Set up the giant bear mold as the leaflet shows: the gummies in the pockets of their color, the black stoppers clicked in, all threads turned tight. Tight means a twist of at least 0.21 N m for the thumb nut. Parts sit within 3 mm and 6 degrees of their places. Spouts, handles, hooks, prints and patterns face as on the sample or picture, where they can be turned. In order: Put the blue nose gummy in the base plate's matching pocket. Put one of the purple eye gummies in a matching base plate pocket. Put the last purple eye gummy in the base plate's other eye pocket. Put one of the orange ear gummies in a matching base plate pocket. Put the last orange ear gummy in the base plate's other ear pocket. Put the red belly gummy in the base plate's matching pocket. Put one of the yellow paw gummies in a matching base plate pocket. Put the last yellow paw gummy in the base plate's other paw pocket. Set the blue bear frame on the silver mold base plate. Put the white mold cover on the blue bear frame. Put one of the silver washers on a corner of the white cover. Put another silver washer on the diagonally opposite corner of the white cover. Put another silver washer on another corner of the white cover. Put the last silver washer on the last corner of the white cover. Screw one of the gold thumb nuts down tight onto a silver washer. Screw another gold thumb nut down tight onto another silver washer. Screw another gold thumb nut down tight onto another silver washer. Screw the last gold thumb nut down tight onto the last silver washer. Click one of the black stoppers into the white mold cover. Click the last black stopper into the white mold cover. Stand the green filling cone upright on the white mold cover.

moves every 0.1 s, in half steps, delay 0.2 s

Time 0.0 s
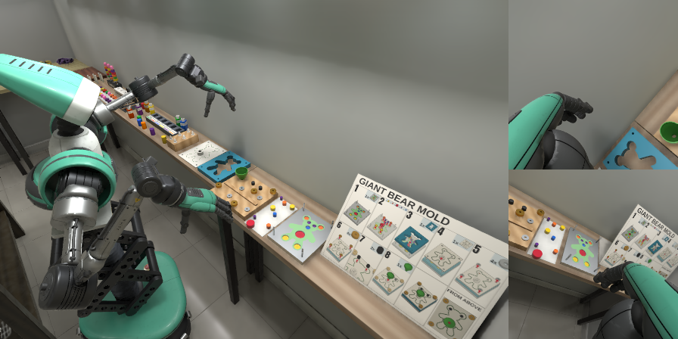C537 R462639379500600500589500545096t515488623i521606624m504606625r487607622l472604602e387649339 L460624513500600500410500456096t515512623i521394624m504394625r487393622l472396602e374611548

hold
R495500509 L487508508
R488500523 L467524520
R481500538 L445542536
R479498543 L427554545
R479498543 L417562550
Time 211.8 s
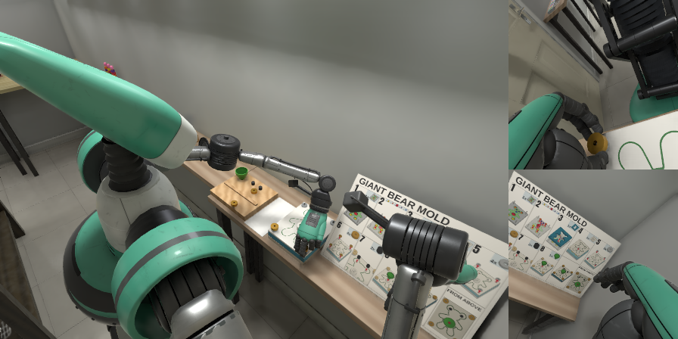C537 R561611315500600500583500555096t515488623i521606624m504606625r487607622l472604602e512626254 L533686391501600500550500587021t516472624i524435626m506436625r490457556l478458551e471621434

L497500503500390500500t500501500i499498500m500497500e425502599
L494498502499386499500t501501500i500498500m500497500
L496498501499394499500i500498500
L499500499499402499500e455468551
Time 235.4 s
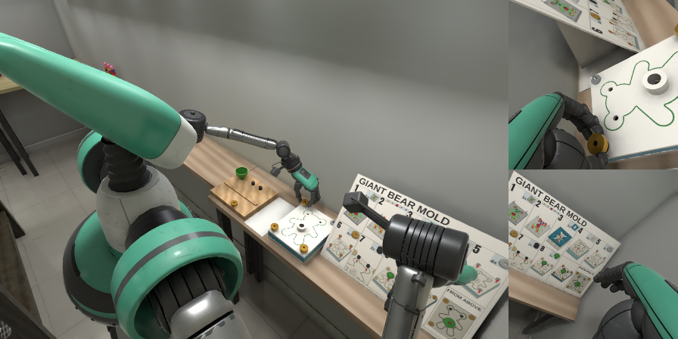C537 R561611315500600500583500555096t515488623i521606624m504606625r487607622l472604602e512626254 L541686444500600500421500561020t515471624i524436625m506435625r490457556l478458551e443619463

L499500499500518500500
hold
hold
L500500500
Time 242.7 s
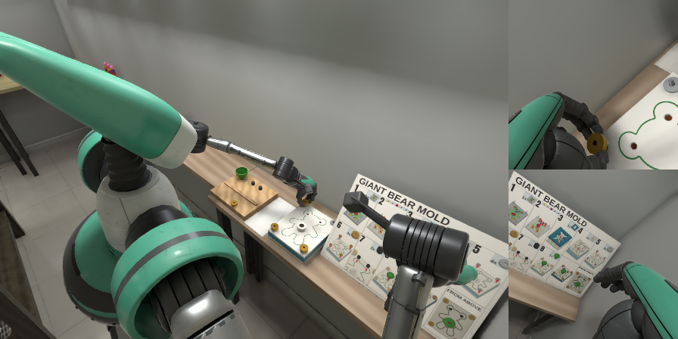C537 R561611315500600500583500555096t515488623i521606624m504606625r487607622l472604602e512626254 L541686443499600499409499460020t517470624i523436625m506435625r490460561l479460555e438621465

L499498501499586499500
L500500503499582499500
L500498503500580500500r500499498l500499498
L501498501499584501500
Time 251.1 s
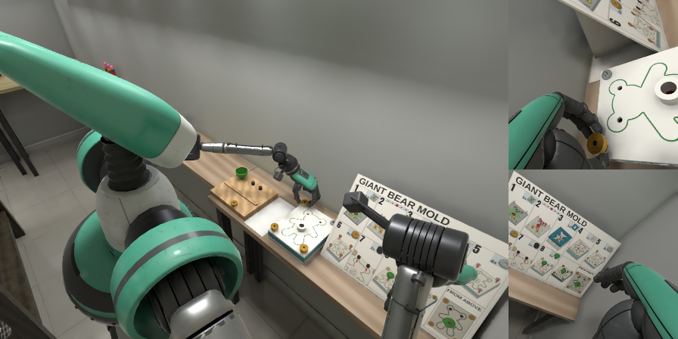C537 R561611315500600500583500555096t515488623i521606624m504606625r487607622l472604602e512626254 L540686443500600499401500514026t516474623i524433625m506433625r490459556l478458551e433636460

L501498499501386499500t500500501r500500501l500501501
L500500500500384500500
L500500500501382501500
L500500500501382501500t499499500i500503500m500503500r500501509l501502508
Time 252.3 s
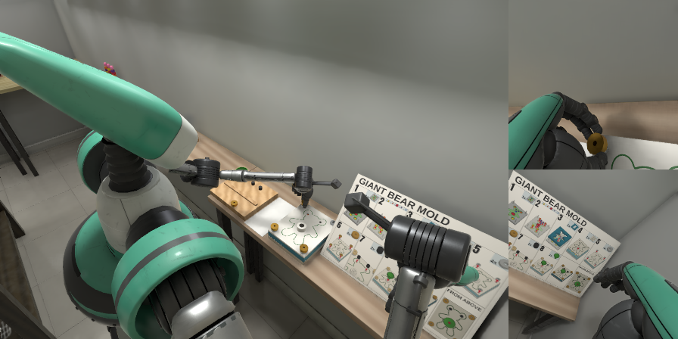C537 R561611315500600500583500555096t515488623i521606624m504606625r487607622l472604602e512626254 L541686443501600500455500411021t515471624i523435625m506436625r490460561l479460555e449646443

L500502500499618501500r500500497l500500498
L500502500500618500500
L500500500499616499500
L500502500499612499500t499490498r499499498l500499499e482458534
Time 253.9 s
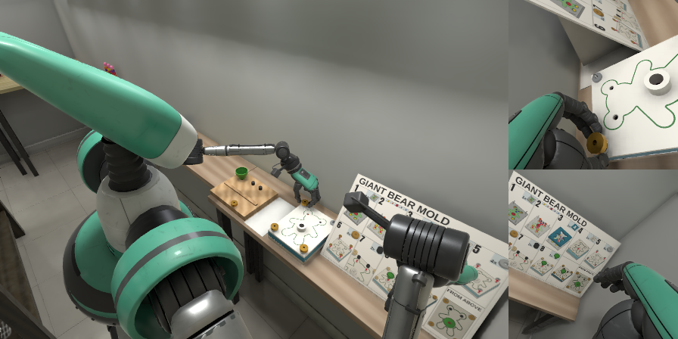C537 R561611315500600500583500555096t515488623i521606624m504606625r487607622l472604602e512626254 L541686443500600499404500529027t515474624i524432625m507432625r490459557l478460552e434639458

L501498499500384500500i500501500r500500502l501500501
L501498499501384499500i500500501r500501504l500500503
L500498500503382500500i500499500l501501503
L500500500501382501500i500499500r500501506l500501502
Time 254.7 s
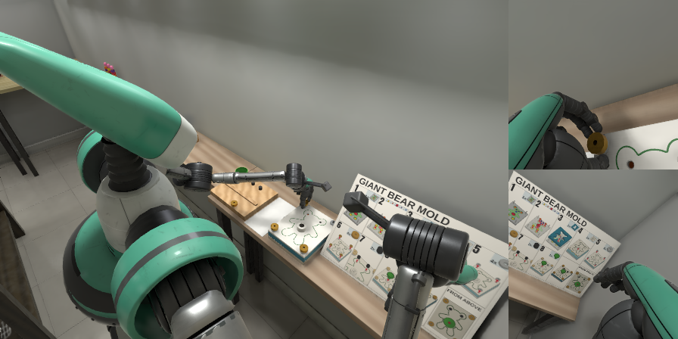C537 R561611315500600500583500555096t515488623i521606624m504606625r487607622l472604602e512626254 L541686444502600498473499404023t515472625i524434626m507433625r490460565l479461558e449651436

L497498500500504503500t502493498i499502499m500502499r500500498l500500499e500496506
L497500500500562500500t502490497i499504499m500503498r500500497l500500497e453508547
L497500500500600500500t502493498i499504499m500503499l501500497
L497500500500614500500t500493498i499505499m500503499r500500497
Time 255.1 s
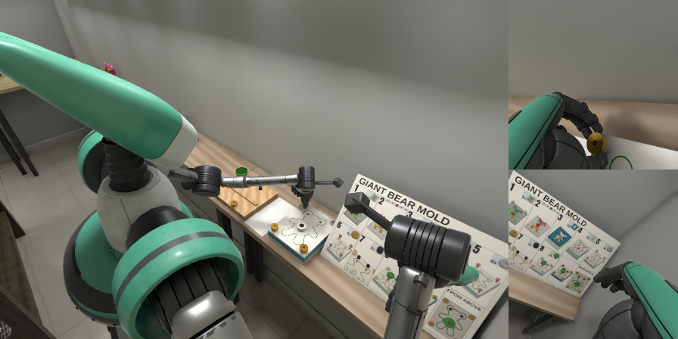C537 R561611315500600500583500555096t515488623i521606624m504606625r487607622l472604602e512626254 L541686443501600499476499403021t515470624i524434625m506434625r490460564l479461558e451650436

L499500501500618500500t500492498i499506499r500500497l501499498
L500500500500618500500t499491498m500504499l500500498e435476566
L500500500500618500500t499490498r500500497l500500498
L500498500497618500500i500506498l500500498
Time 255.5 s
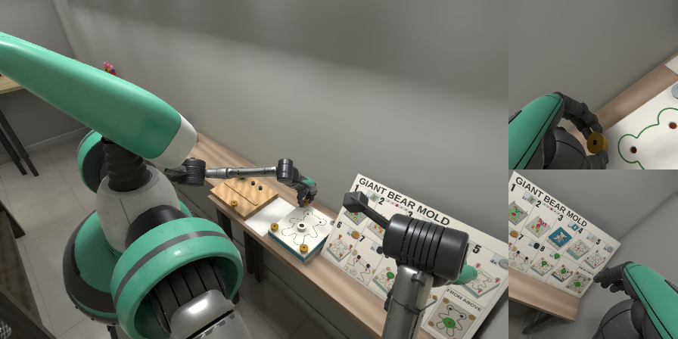C537 R561611315500600500583500555096t515488623i521606624m504606625r487607622l472604602e512626254 L541686443500600500414500449020t516470624i523434625m506435625r490460561l479460555e436649449

L500500500497616500500t500490497r500499497l500499498
L501500501499610499500l500499498e516462524
L501498501499608499500
L501498501499604499500r499499498l500499499
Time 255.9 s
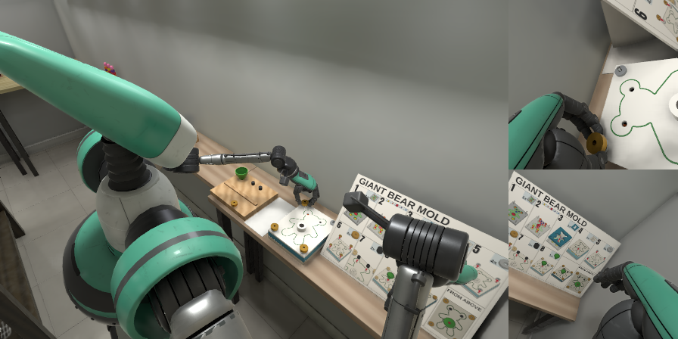C537 R561611315500600500583500555096t515488623i521606624m504606625r487607622l472604602e512626254 L541686444500600500403500526020t515470624i524435625m506435625r490459558l479460553e434641456

L501498499497590500500
L501498499499552499500
L501498499499520499500
Li499505499r500498499l500499499
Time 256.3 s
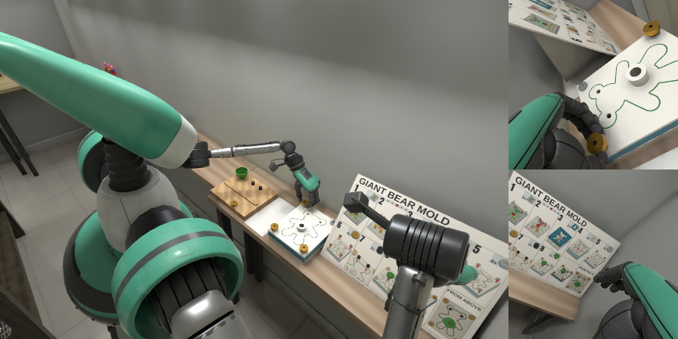C537 R561611315500600500583500555096t515488623i521606624m504606625r487607622l472604602e512626254 L541686444501600500434501575020t515471624i524435625m506435625r490459556l478459552e444637454

hold
Lt500491498i499504499m500502499
L500498500500502500500t500496499i500502499m500501499r500501500l500501500
Lt500501500i500499500m500499500l500501501
L500498500501472501500t500501500i500499500m500499500
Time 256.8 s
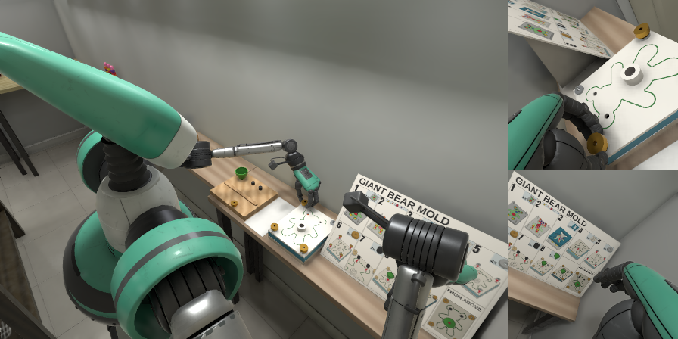C537 R561611315500600500583500555096t515488623i521606624m504606625r487607622l472604602e512626254 L541686444501600499435501576021t515471624i524435625m506435625r490457556l478458551e445637454

L500498500501428501500t500502500i500498500m500498500
L497500497500398500500i500498500m500498500e431538510
L496500496499390499500t500501500i500499500e444556488
L499500499499388499500t500501500m500499500r500500501
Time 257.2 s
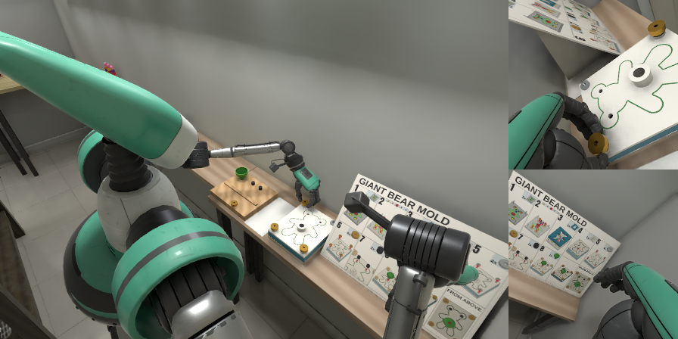C537 R561611315500600500583500555096t515488623i521606624m504606625r487607622l472604602e512626254 L541686444500600500415500553025t515473624i524433625m506434625r490458556l478459551e437640456

L500500500501386499500r500501502l501500501
L501498501503384500500
L501500499501382501500t500501500i500499500r500500503l500500501
L500500500501382501500m500499500r500500504l501503503
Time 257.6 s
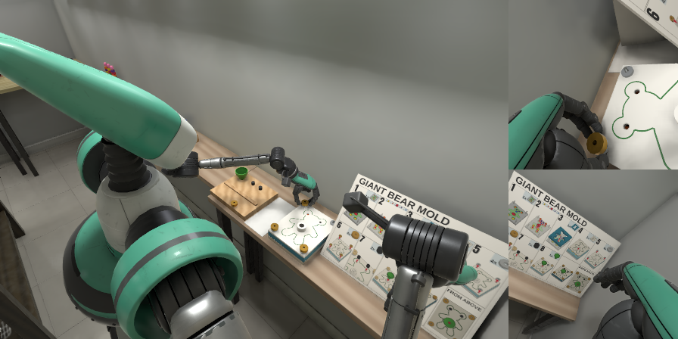C537 R561611315500600500583500555096t515488623i521606624m504606625r487607622l472604602e512626254 L541686443501600499402500478027t515474624i524433625m506432625r490459557l478459552e433649451

L501500499501382501500t500499500r500501508l501502506
L500500500501388501500t500495500i500504500m500504500l501501507e578498434
L500500500501396501500
L500500500503422503500l500500502
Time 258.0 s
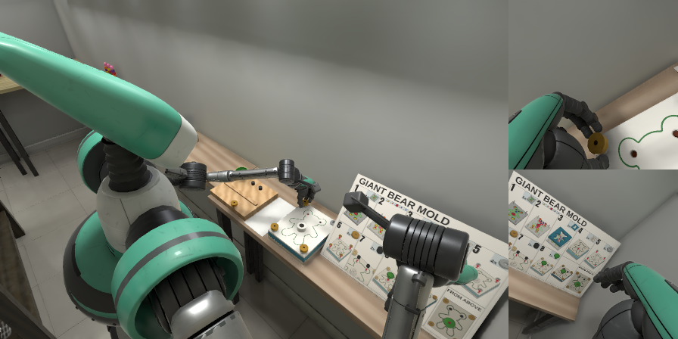C537 R561611315500600500583500555096t515488623i521606624m504606625r487607622l472604602e512626254 L541686443501600498449499414027t515474624i524432625m506431625r490460564l479461557e446652438

L499500499503456503500i499499500m500499500
L497500500503510503500t502494498i499501499m500502499r500500498l500500498
L497500500501566501500t502489497i499503499m500504498r500500497l501500497e449510548
L496502501500602500500i499505499m500505498
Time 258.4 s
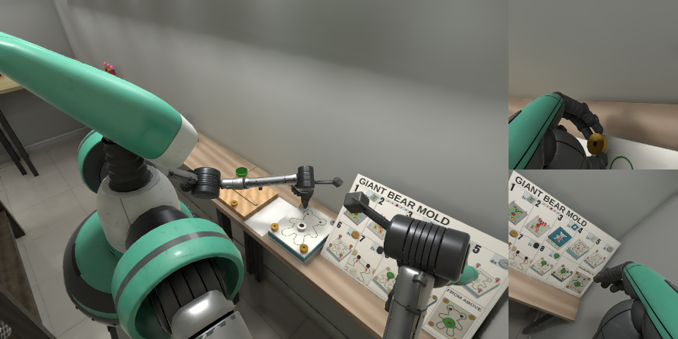C537 R561611315500600500583500555096t515488623i521606624m504606625r487607622l472604602e512626254 L541686443501600499487499401022t514471624i524434625m506433625r490460566l479461559e453651432

L497500503500616500500r500500497l501499497
L499500501500618500500i499505499m500505499r500500497
L500500500500618500500t499491498l500500498e438476566
L500500500497618500500t498491498r500500497l500500498
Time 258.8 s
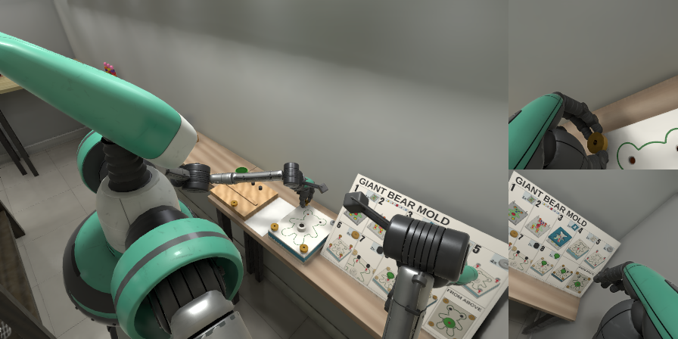C537 R561611315500600500583500555096t515488623i521606624m504606625r487607622l472604602e512626254 L541686443500600500430500429020t517470624i523434625m506434625r490460563l479460556e438651445

L499500501497618500500i500505499l500500498
L499500501499616499500
L500500503499612499500m500505498r500499498l500499498
L501500501499606499500
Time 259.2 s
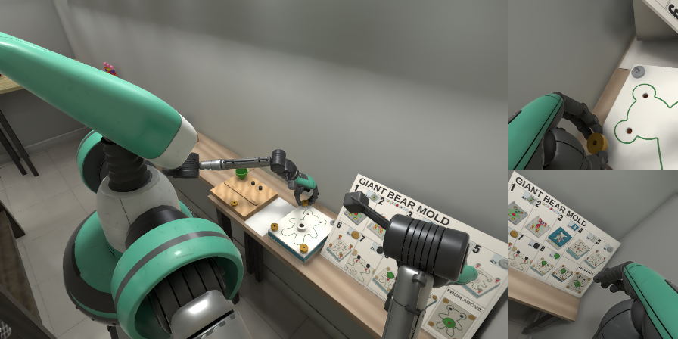C537 R561611315500600500583500555096t515488623i521606624m504606625r487607622l472604602e512626254 L541686444500600500401500512020t515470624i524435625m506434625r490460559l479460553e433644455

L501500501499600499500
L500500500499578499500t499495499i499502500m500502500
L501500499497544500500t500499500i500499500m500500501r500501501l500501501
L500500500499494501500t500501500i500499500m500499500
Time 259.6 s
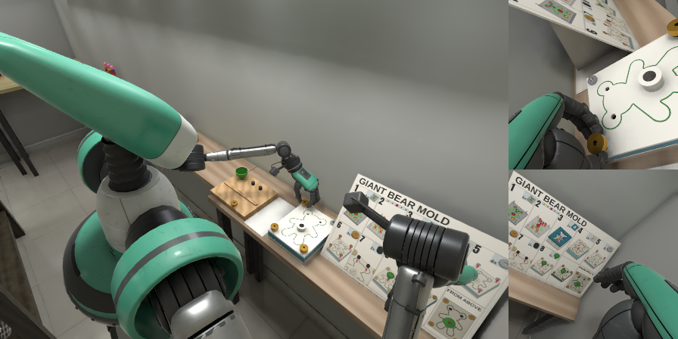C537 R561611315500600500583500555096t515488623i521606624m504606625r487607622l472604602e512626254 L541686444501600500429501571020t515470624i524435625m506434625r490459558l478459552e443639454

L500500500501438501500t500501500i500498500m500498500
L499502499501402501500t500502500i500498500m500497500e434532513
L497500497499390499500i500498500m500498500e442544495
L500498497499388499500
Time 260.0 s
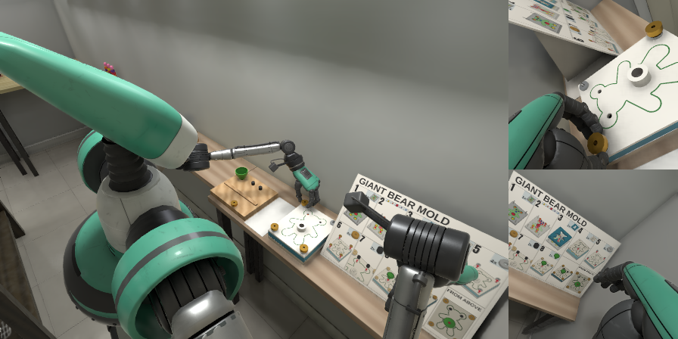C537 R561611315500600500583500555096t515488623i521606624m504606625r487607622l472604602e512626254 L541686444500600500411499546025t515472625i524433625m506432625r490460559l478460553e437641455

L501498499501384499500t500502500r500500502l501500502
L503498497501384499500
L501498499501384499500l501501503
L501498499500382500500r500500502l500501503
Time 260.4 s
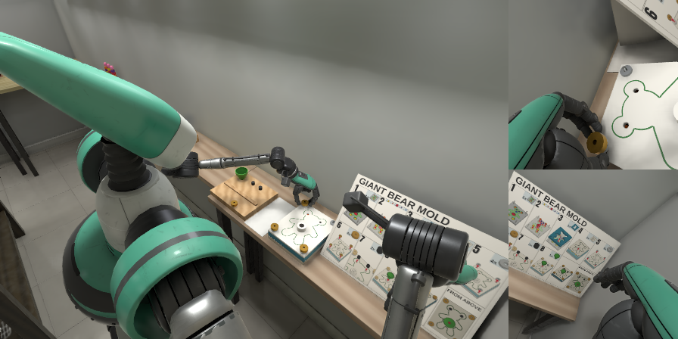C537 R561611315500600500583500555096t515488623i521606624m504606625r487607622l472604602e512626254 L541686443500600499402500479027t516474625i524431625m506431625r490461560l479460554e433649450

L500500500501382501500r500500502
L500500500501386501500t499495500i500505500m500505500r500499505l500500504e579496438
L500498500503398503500
L500498500503420503500t500498500i500502500m500502500
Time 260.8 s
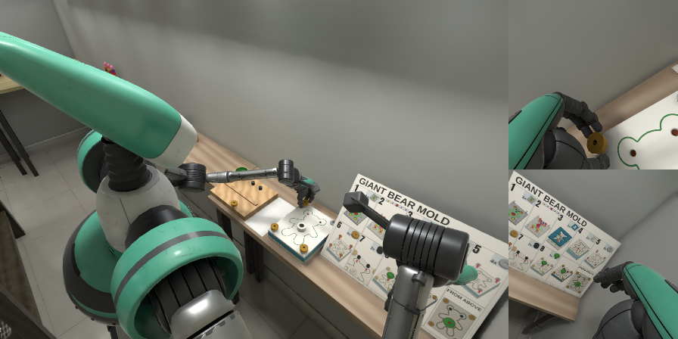C537 R561611315500600500583500555096t515488623i521606624m504606625r487607622l472604602e512626254 L541686444502600498447499415028t516475625i524431625m506431625r490461562l479461557e445653438

L500498497501452501500t501495498i499501499m500500499l500500499
L500498500501500501500t502491497i499502499m500503498r500500497l500500497
L499500501501556501500t501489497i499504499m500506498l501500497
L497500503501598501500t501491498i499505499l501499497e429510568
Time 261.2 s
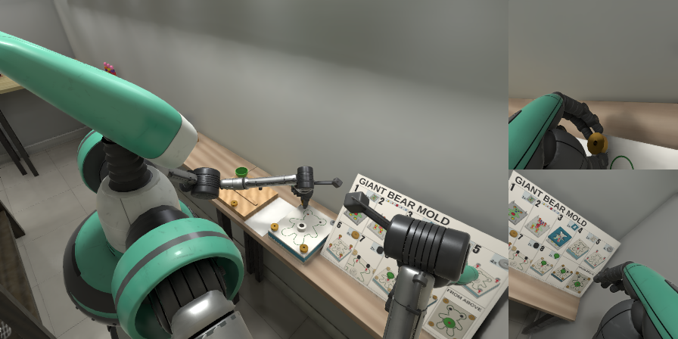C537 R561611315500600500583500555096t515488623i521606624m504606625r487607622l472604602e512626254 L541686443501600499488499401021t515470624i524434625m506433625r490460565l479461559e453651431

L496500501500614500500r500500497l501499497
L496500501499618501500t499491498
L499500501499618501500t498491498r499500497l500500498
L499500501500618500500m500505498r499500497l500500498
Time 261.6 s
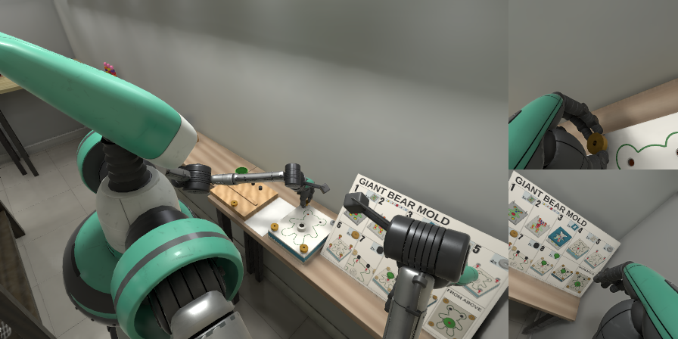C537 R561611315500600500583500555096t515488623i521606624m504606625r487607622l472604602e512626254 L541686443501600500433500426020t517470624i523435625m506435625r491460562l479460555e439652444

L499500501499618499500t497491498i500504499l500500498
L500500503499616499500r500499497l500499498
L500500503499614499500
L500500503499610499500
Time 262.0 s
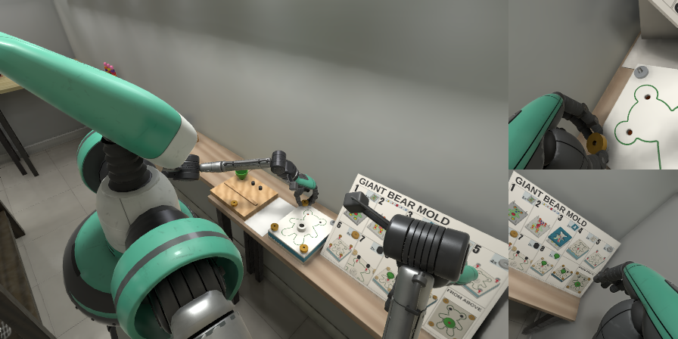C537 R561611315500600500583500555096t515488623i521606624m504606625r487607622l472604602e512626254 L541686443500600500400500497020t516470624i524436625m506435625r490460559l479460553e433645454

L501498501497602500500t498491497r500499499l500499499
L501498501497582500500
L503498500499548499500
Lt496491497r500499499
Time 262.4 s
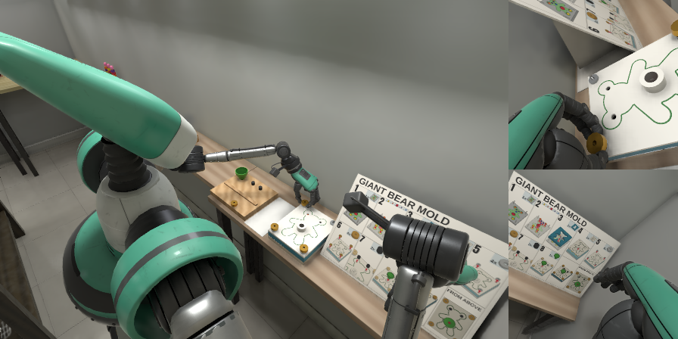C537 R561611315500600500583500555096t515488623i521606624m504606625r487607622l472604602e512626254 L541686444500600500427500568019t517470624i524436625m506435625r490458557l478458551e442640453

L500498500
hold
Lt495492498i500503499m500503499
L500498500500502500500t498497499i500501499m500501499
